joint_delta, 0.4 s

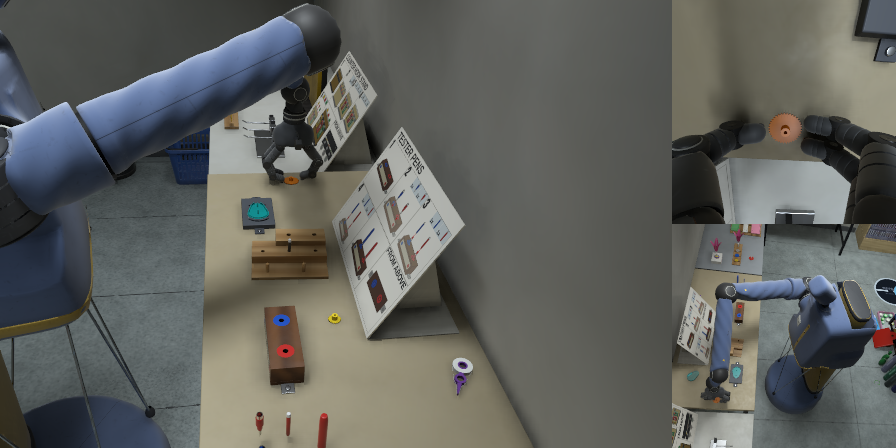R joints 109 -10 -114 83 -65 22 15, 708 293 10, -1 0 -100, -98 20 1, 43, tips 0 -33 159, 15 32 160, -15 32 160. Torso joints 550. Base. Camera 254 -1064 797, 34 77 -55, 93 -36 7

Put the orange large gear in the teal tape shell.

R494499497499503493501499t500500500i500499500m500499500
